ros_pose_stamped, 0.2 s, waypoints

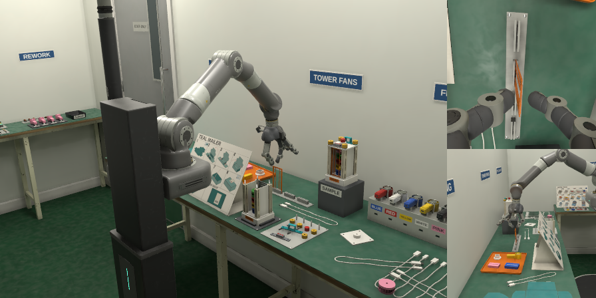R 724 179 167, 8 0 -100, 100 1 8, 15, tips 0 -20 176, 30 125 157, 0 18 178, -30 119 162. Base. Camera -709 -1259 881, 59 75 -31, 78 -63 -4
pose: {position: {x: 0.7243, y: 0.1787, z: 0.1674}, orientation: {x: 0.703, y: 0.710, z: 0.029, w: 0.030}}
gripper: {position: 0.0152}
thumb: {thumb_x: 0.0000, thumb_y: -0.0203, thumb_z: 0.1755}
index: {index_x: 0.0303, index_y: 0.1246, index_z: 0.1569}
middle: {middle_x: 0.0000, middle_y: 0.0182, middle_z: 0.1782}
ring: {ring_x: -0.0303, ring_y: 0.1192, ring_z: 0.1619}
base: {forward: 0.0000, left: 0.0000, turn_left: 0.000}

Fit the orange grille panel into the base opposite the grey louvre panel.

pose: {position: {x: 0.7250, y: 0.1775, z: 0.1633}, orientation: {x: 0.703, y: 0.710, z: 0.029, w: 0.030}}
gripper: {position: 0.0154}
thumb: {thumb_x: 0.0000, thumb_y: -0.0205, thumb_z: 0.1755}
index: {index_x: 0.0303, index_y: 0.1238, index_z: 0.1574}
middle: {middle_x: 0.0000, middle_y: 0.0183, middle_z: 0.1782}
ring: {ring_x: -0.0303, ring_y: 0.1222, ring_z: 0.1588}
base: {forward: -0.0002, left: 0.0000, turn_left: 0.000}
